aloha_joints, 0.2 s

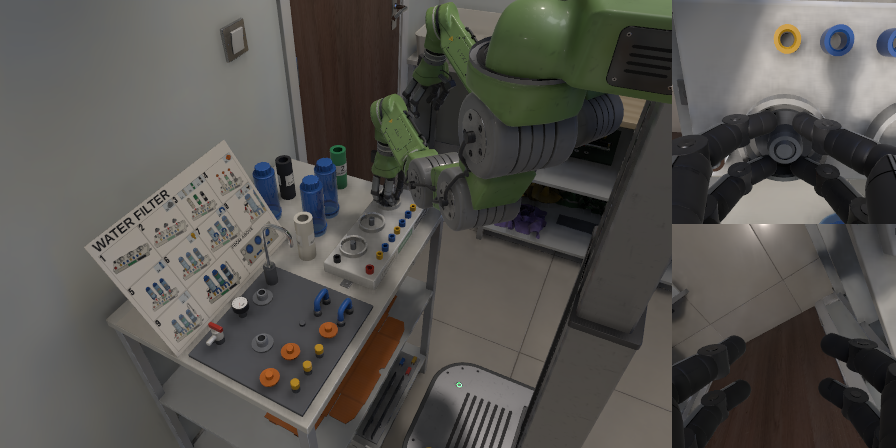R joints 33 -26 79 66 129 137 36, 435 -427 208, 18 -10 -98, 50 86 0, 52, tips 18 -34 147, 18 34 147, -18 34 147, -18 -34 147. L joints -48 23 28 42 37 -113 -5, 432 -194 53, 0 0 -100, 1 100 0, 10, tips 18 13 145, 18 -13 146, -18 -13 146, -18 13 146. Torso joints 795. Base. Camera -12 793 912, 40 -64 -66, -87 -49 -5
[-0.838, 0.395, 0.486, 0.739, 0.654, -1.980, -0.093, 0.08, 0.018, 0.013, 0.145, 0.018, -0.013, 0.146, -0.018, -0.013, 0.146, -0.018, 0.013, 0.146, 0.580, -0.446, 1.378, 1.149, 2.254, 2.388, 0.621, 0.41, 0.018, -0.034, 0.147, 0.018, 0.034, 0.147, -0.018, 0.034, 0.147, -0.018, -0.034, 0.147, 0.795, 0.000, 0.000, 0.000]

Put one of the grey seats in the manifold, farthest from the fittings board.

[-0.837, 0.383, 0.507, 0.747, 0.666, -2.002, -0.082, 0.19, 0.018, 0.020, 0.148, 0.018, -0.021, 0.147, -0.018, -0.020, 0.148, -0.018, 0.020, 0.148, 0.580, -0.447, 1.379, 1.151, 2.253, 2.389, 0.621, 0.41, 0.018, -0.034, 0.147, 0.018, 0.034, 0.147, -0.018, 0.034, 0.147, -0.018, -0.034, 0.147, 0.795, 0.000, 0.000, 0.000]
